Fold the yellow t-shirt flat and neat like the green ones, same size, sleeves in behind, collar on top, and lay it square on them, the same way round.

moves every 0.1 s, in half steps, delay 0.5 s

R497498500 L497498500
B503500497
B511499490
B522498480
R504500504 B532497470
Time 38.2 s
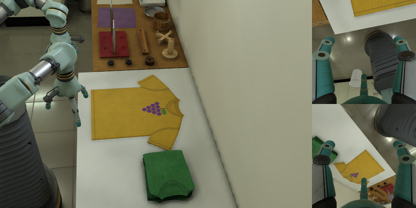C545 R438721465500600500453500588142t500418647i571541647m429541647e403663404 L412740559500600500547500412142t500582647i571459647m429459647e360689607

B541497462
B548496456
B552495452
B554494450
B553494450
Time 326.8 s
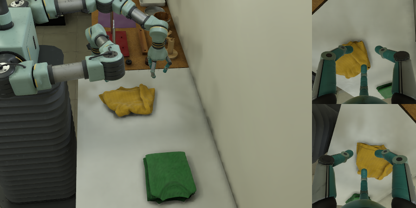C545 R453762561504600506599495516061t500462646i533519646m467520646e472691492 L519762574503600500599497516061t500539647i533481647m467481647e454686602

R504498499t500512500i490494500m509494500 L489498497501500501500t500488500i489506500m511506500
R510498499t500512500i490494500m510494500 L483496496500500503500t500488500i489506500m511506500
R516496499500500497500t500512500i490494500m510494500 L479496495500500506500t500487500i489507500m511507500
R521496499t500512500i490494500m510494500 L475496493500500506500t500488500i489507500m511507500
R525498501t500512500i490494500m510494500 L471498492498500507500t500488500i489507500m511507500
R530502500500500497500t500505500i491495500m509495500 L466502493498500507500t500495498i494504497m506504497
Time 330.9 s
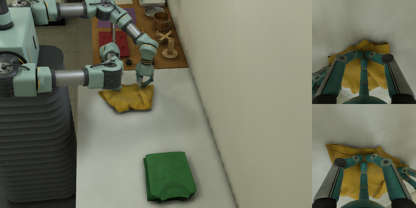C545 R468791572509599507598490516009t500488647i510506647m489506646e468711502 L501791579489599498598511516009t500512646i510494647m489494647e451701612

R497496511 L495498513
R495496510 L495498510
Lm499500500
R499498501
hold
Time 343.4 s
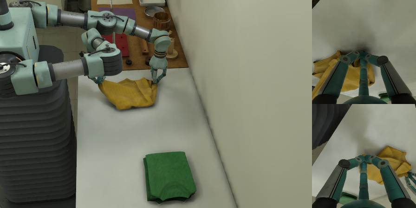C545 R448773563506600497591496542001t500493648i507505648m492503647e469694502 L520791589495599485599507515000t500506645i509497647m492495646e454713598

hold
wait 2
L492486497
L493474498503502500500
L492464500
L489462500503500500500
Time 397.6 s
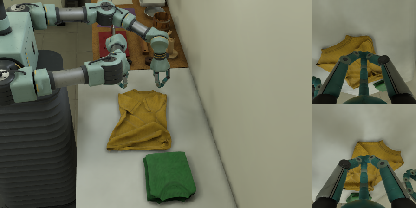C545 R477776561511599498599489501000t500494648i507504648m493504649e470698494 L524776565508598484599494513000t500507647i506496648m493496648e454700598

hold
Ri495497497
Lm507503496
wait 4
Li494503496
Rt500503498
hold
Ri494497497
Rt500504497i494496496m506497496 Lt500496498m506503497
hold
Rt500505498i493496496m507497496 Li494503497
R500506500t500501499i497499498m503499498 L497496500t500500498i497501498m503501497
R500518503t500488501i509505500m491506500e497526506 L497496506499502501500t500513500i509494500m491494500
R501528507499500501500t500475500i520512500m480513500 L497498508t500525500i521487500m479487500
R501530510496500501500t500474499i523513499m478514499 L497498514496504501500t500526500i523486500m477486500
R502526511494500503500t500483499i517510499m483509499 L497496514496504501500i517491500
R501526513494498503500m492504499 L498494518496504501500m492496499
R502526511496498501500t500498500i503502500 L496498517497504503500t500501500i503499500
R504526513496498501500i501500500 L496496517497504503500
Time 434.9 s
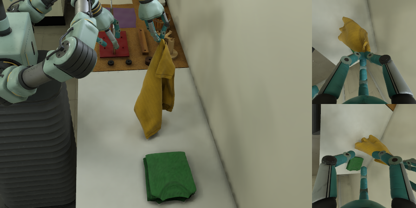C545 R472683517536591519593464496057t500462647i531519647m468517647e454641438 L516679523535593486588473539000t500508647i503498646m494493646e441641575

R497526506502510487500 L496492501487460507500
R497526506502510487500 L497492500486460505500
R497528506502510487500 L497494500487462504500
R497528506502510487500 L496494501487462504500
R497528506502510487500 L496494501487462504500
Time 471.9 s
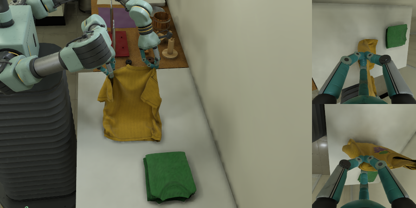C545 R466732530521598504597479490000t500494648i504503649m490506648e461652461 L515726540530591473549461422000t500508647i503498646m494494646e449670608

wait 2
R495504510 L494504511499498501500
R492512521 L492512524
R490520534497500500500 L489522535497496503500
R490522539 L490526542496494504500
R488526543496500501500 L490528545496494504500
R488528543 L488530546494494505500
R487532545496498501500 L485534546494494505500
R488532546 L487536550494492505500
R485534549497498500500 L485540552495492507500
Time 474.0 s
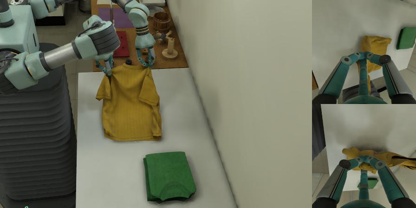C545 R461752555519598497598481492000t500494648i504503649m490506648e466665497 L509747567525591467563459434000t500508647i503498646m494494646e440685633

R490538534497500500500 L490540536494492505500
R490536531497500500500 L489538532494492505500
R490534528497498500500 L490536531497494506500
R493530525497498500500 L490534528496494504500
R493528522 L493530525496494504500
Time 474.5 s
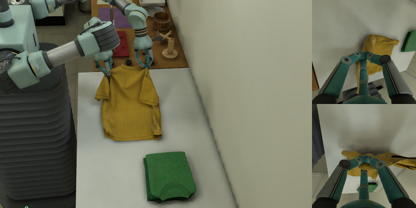C545 R459761565518598493598481493000t500494648i504503649m490506648e464673510 L506758578523591465570460441000t500508647i503498646m494494646e436692640

R494524520497500500500 L493526522496494504500
R494522517 L494522517
L495512510499498501500
R497504503
L499498499
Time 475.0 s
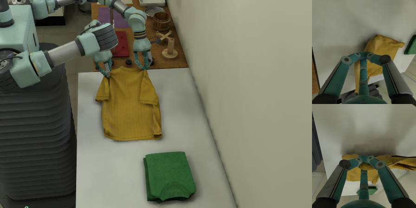C545 R457770572518598491598481494000t500494648i504503649m490506648e462679518 L505767586521590462574460446000t500508647i503498646m494494646e433699644

hold
hold
L497496497
hold
hold
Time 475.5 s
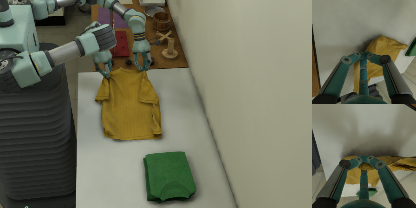C545 R456774575518598489598481495000t500494648i504503649m490506648e460682521 L504771589520590461576460449000t500508647i503498646m494494646e432701645

R499504501 L497504503501498501500
R498512504499500501500 L498512507
R500520508 L500522511503496503500
R501522510497500500500 L501526513503498503500
R501526513 L501530513503496506500
R502528511e497544514 L501532513503496506500
R502530511499498501500e500552508 L501532513503496506500
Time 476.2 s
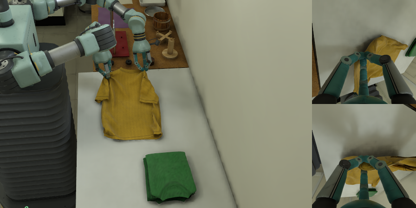C545 R456775576518598489598481495000t500494648i504503649m490506648e460683522 L504772590520590461577461449000t500508647i503498646m494494646e432701645

R502532509e498550510 L502534511504496504500
R504530507e495540513 L504532510504496504500
R504532504499500499500e494542508 L502532509503496503500e511514485
R504528504499500499500e497544506 L503530506503496503500e513520482
R504526502e497540503 L503528503503496503500
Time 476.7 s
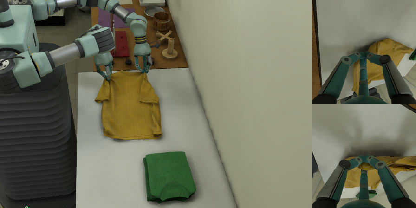C545 R457781579518598488598482495000t500494648i504503649m490506648e459691525 L505780593518591463580465451000t500508647i503498646m494494646e433705644

R503522500499498501500e497534503 L503524500503496503500
R503518497 L504518502503498503500
L500510500
R500502497 L499502499
hold
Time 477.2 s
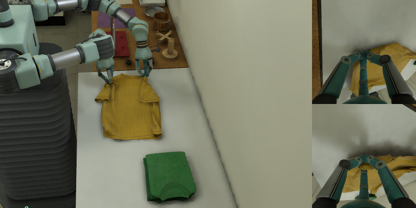C545 R458789581518597486598482496000t500494648i504503649m490506648e458699527 L506788595516593466582469452000t500508647i503498646m494494646e435708641

hold
hold
hold
hold
hold
hold
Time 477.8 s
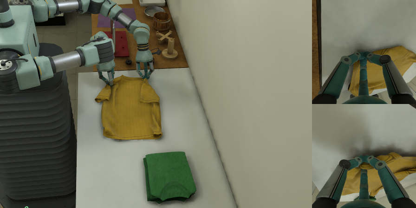C545 R459791581517598486598482497000t500494648i504503649m490506648e458702527 L506790596515593467583470453000t500508647i503498646m494494646e436710639

Rt500514491i481488485m521488486 Lt500487493i485509488m515511489
Rt500494498i501500495m503498495 Lt500502497i500500496m501503496
Rt500476499i522513498m483510498 Lt500516500i516491500m486494500
Rt500472500i528517499m477514499 Lt500520501i520488501m482492501
Rt500474500i527517500m476514500 Lt500517501m484491502
Rt500487500i515508500m487507500 Lt500508500m491495501
Ri505503500m496503500 Lt500502500
Rt500499500
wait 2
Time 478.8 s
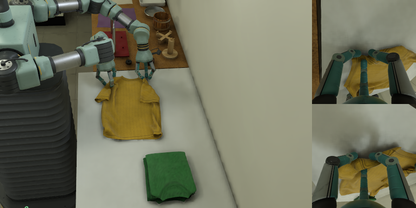C545 R459791581517598486598482497051t500466647i528516647m471517647e458702527 L506790596515593467583470453034t500526647i521488647m479488646e436710639

R497496500
R497496503506500500500
R497496506508500500500
R497496506510500499500
R497496506510500499500
R497494506510500499500
R495496507510498499500
R495498507508498500500 L497496500
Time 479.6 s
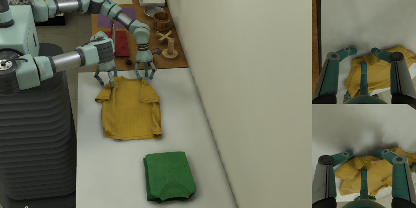C545 R459791581517598487598483496061t500461647i533519647m467520647e459702526 L506790596515593467583470453041t500528647i524486647m475486647e436710639

R497498508508498500500 L499496501
R498498510508500500500
R497496511510500499500 L499496501
R495494510510500499500 L497496503
R495490510511498500500 L497494503
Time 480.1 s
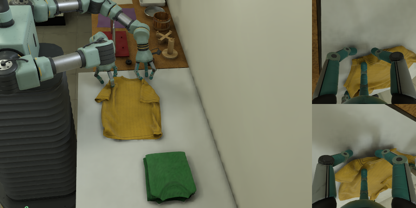C545 R458791583517598495598482496061t500461647i533519647m467520647e460702524 L506790596515593467583470453041t500528647i524486647m475486647e436710639

R495486510511498500500 L498492504
R497480508511500500500 L498490504500498500500
R496472504508500500500 L498486504
R497462500507502502500 L498482504501498501500
R495452494506502500500 L498478504504496502500
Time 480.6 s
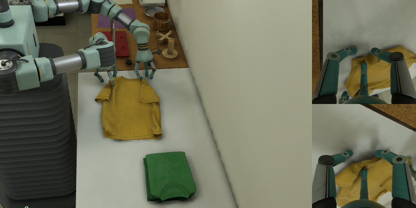C545 R458791586517598502598483495061t500461647i533519647m467520647e461703522 L506790597515593467583470453041t500528647i524486647m475486647e436710640

R495446488503504500500 L497474506504496502500
R495440480503504500500 L496468504506494503500
R494440470501504501500 L496464504506494503500
R497440459501504501500 L497462503506494503500
R498442448499504501500 L497462503506494503500
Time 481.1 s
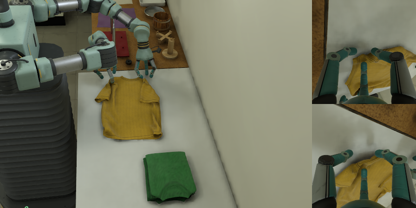C545 R457785588517598509599484494061t500461647i533519647m467520647e463700519 L507788598514593467584471454041t500528647i524486647m475486647e435708640

R498446439497504503500 L496458501506494503500
R499450431497504503500 L494456500506492503500
R500454424497504503500 L493456495504490502500
R501458418497504503500 L492458494503488503500
R502464414497504503500e519480420 L492460491503486503500
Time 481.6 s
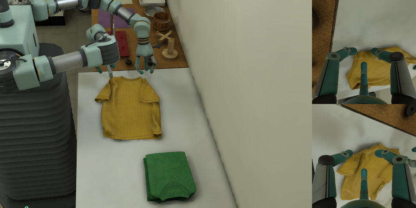C545 R457773583516598510598484490061t500461647i533519647m467520647e466690512 L506782600514595471586474456041t500528647i524486647m475486647e435703641

R504470412497504503500e516486420 L489460488501484504500
R504474412e513486417 L489462485501484504500
R504480412497504503500e507484422 L488464484501482504500
R504482415497504503500 L489464483501484504500
R503486421497504503500 L488466481501484504500
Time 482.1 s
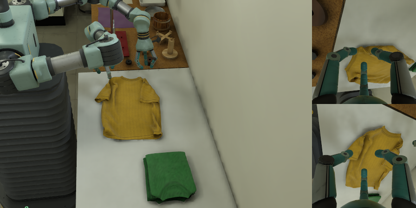C545 R457762566515599508598486488061t500461647i533519647m467520647e470681497 L506773600514596475590477462041t500528647i524486647m475486647e435696642

R503488424497502503500 L487468480501484504500
R504492428497502503500 L485470478501484504500
R504494431497502503500 L487470480501484504500
R503496435497504503500 L488470478501486504500
R503498438 L488474478503486503500
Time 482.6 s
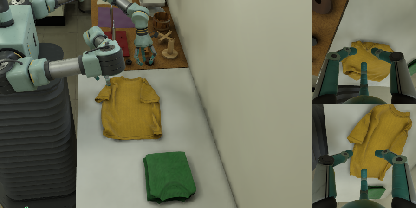C545 R459758547513599506598488485061t500461647i533519647m467520647e472678479 L504765597514597478595481474041t500528647i524486647m475486647e434690642

R504500442 L487474480503486503500
R504500445499502501500 L488476481503488503500
R503500451497502503500 L489476483500488503500
R503500453 L489478483500490503500
R503500459499502501500 L491482484500490503500
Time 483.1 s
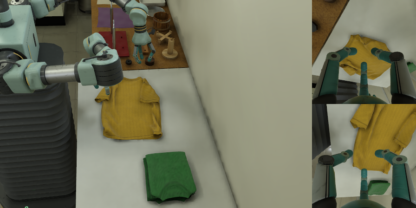C545 R460756532511599504598489483061t500461647i533519647m467520647e471676464 L501759593513597481598484486041t500528647i524486647m475486647e435686641

R500500462499502501500 L489484485500492503500
R500500473 L492486488501494501500
R499500484
L497494497500498500500
L497498500
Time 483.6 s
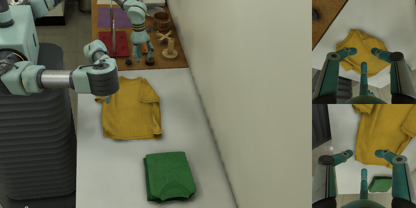C545 R461757520510599502598491482061t500461647i533519647m467520647e469676453 L499754589513598483599486495041t500528647i524486647m475486647e435683640

hold
hold
hold
hold
L497496500
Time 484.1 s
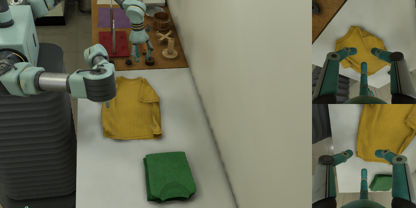C545 R462757516509600502598491481061t500461647i533519647m467520647e468676449 L498752587513598484599487499041t500528647i524486647m475486647e436681639

R499498501
hold
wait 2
R500498497t500501500i499499500m500499500
R513498491501502501500t500505500i496497500m504497500 L499502493501496499500t500501500i501499500m499500500
R530500483501506501500i496497500 L498506486503492500500
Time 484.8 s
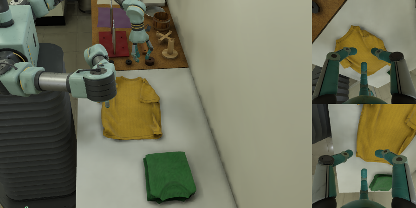C545 R462757516509600502598491481061t500461647i533519647m467520647e468676450 L498752587512598484599487499041t500528647i524486647m475486647e435681639

R546502476503508500500t500505500i495497500m504498500 L498512477503488500500
R554504472503508500500t500502500i498499500m501499500 L500512473503484500500
R561504471503510500500t500506498i493496498m507496498 L500516470503482500500
R565504470503512503500t500502500i499500500m502499500 L499516466504480502500
R568506470503512503500t500505499i494497499m505497499 L499520466504480502500
R571508470504512502500t500499501i502501501m499501501 L499520463504478502500
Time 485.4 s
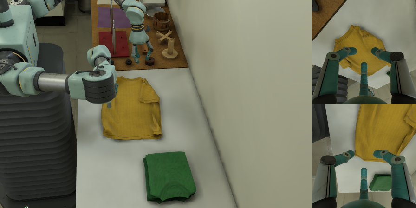C545 R466758514509600502597492479052t500466647i529517647m470517646e467677446 L498753586513598485599487503043t500529647i525485647m475486647e437682638

R573510470503512500500 L502522463503478500500
R573512470503514500500 L500520462503476500500
R575514472503514500500 L500522462503476500500
R573514473504514502500 L499522460504476502500
R572516478504514502500 L500524459506476500500
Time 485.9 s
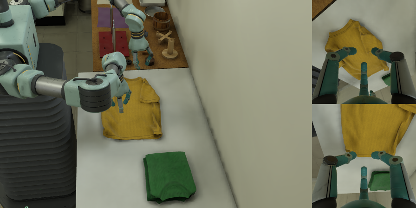C545 R481759507507600504595494470041t500471646i524514646m475515646e465679439 L499758579514599490598488518043t500529647i525485647m475486647e441683632

R569518477504514502500 L500522459506474500500
R567520482503514500500 L499522460506474500500
R563520483503514500500 L500522462504476502500
R560520488503514500500 L499522463503478500500
R556520490503512500500 L500522465503478500500
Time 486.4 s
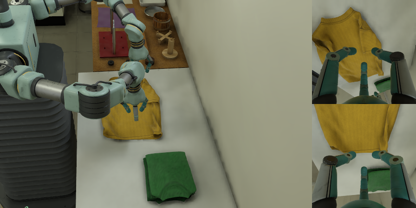C545 R499763501506600506592497460046t500469647i527515647m473516646e465684437 L500764570515599496593488535043t500529647i525485647m475486647e446686624

R551520491503512500500 L500518467503478500500
R547520492501512501500 L500518467504480502500
R543520493501512501500 L498516472503482500500
R536518497501510501500 L498516472503482500500
R531516498503508500500 L498512477503484500500
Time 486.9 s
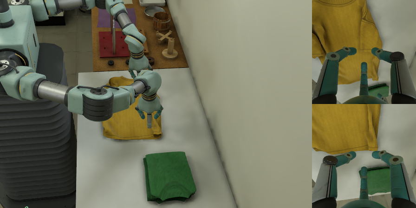C545 R514769498505600508587499450046t500469647i527515647m473516646e467689441 L500769561514599502584487552043t500529647i525485647m475486647e451689614

R524512500503506500500 L498510480503488500500
R516508499 L498506489501492499500
hold
hold
L497496503
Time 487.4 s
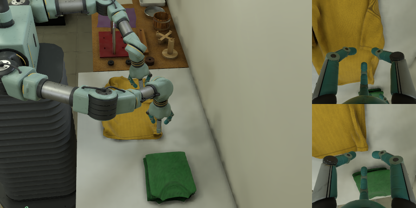C545 R524774496504600509582502443046t500469647i527515647m473516646e469694447 L501774554513599506576486564043t500529647i525485647m475486647e454692605

hold
hold
hold
hold
R496496504 L498496504
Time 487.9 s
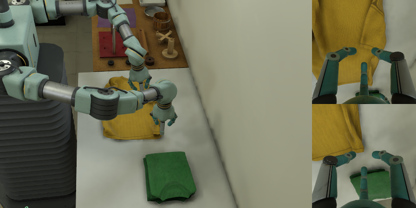C545 R526775496504599510581502442046t500469647i527515647m473516646e470695448 L501775553513599508574485566043t500529647i525485647m475486647e454693603

hold
hold
L497498503
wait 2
R499514501500500503500t500502499i497499499m502499499 L501514504500500503500t500498499i497502499m503501499
R499530501498500504500t500508498i491495497m509495497 L504530507498500504500t500492498i490506497m509505497
R497542503498500507500t500503499i497498499m503498499 L508542512497500506500t500497499i496502499m503502499
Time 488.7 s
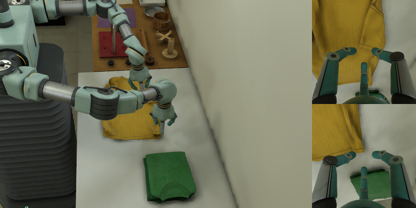C545 R526775496504599510581502442046t500469647i527515647m473516646e470695449 L501775553513599508574485566043t500529647i525485647m475486647e454693603

R497540503500500508500t500507498i491495497m509495497 L512540513495500507500t500493498i491505496m509505497
R497536503501500510500t500500501i500500501m500500501 L514534515495500507500t500501501i503498501m498499501
R497532503500500511500t500497502i503502502m497502502 L514532515494500508500m497498502
R499528501498500510500t500496502 L514528515493500507500
R499526501498500510500 L514526515494500505500
R499522501500500508500 L512522516495500507500
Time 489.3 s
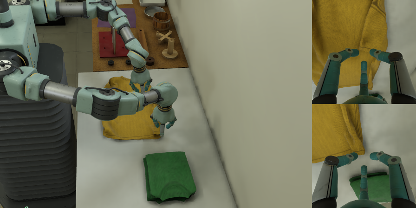C545 R526782496500600509581505442033t500475645i521512645m479512645e471700452 L503781555509599506574489566029t500524645i519489645m481489645e454698603

R497520503500500508500m499500500 L509520513497500506500
R497516503500500506500 L505518509t500501500
R496514501 L501514504499500501500
R496510501 L500510503
R496506501 L497508503
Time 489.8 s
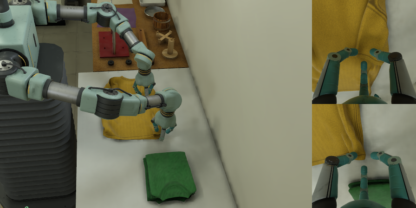C545 R526789497492599509581512442039t500473647i524514647m476514646e472706459 L506788558503600502574496567035t500525646i522487646m478487647e454705601

R496504501
L496502501
hold
hold
hold
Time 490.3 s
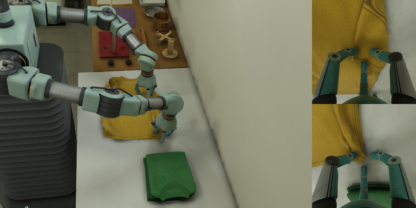C545 R526793497489599509580514442039t500473647i524514647m476514646e472709463 L507792559501600501575499567035t500526646i522487646m478487647e454708600

hold
Lt500500501
R493496501
R492496500
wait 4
Rt500505500i496498500m503498500 Lt500495499i497502500m504502500
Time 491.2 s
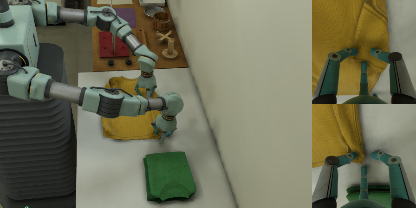C545 R526793497489599509580514442039t500473647i524514647m476514646e472710463 L507792559501600501574499567035t500526647i522487646m478487647e454708600

R494498503t500506500m504498500 Lt500494499
R493498504t500506500i495497500m504498500 Lt500494500i497502501m504503500
Rt500506500i495497500m504498500 Lt500495500i496502500m505503500
R491496502499500499500t500506500i496497500m504498500 Lt500495500i496502500
R493496501t500506500i495497500m504498500 Lt500495500i495503500m505503500
R493496501t500506500i495497500m504498500 L499498501t500495500i496503500m505503500
R494496503t500506500i495497500m504497500 Lt500495500i496503500m505503500
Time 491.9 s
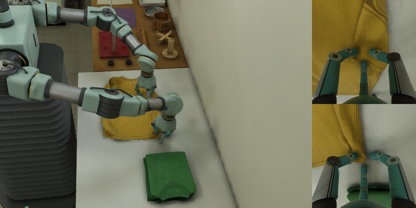C545 R526793497489599509580514442032t500477647i521512647m478512646e472710463 L507792559501600501574499567028t500521646i520488646m481489647e454708600

R493496504499500499500t500506500i495497500m504497500 Lt500495500i495503500m505503500
Rt500506500i495497500m504497500 L496498501t500495500i495503500m505503500
R491498502t500506500i495497500m504498500 Lt500494499i495503499m506503499
Rt500506500i495497500m505498500 Lt500494499i494503499m506504499
R493498501t500507499i494496499m505497500 Lt500494499i495503499m507504498
